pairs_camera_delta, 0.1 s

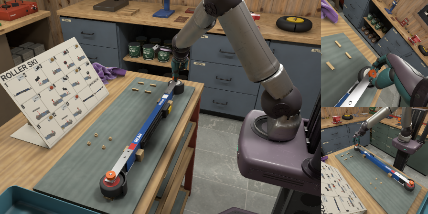R 71 -140 1276, -1 84 54, 5 -54 84, 19, tips 15 29 124, 24 64 125, 6 62 125, -10 43 56, -22 42 51. Base. Camera 676, 1 -83 -55

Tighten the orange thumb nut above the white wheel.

position x=-1 y=+0 z=-1 rotation rx=+0.3 ry=+28.7 rz=+18.0 grip=-15 thumb thumb_x=+3 thumb_y=+14 thumb_z=-4 index index_x=-1 index_y=-8 index_z=-2 middle middle_x=+0 middle_y=-5 middle_z=-2 ring ring_x=+0 ring_y=-1 ring_z=+0 little little_x=+1 little_y=+0 little_z=+0 | base forward=+0 left=+0 turn_left=+0.0
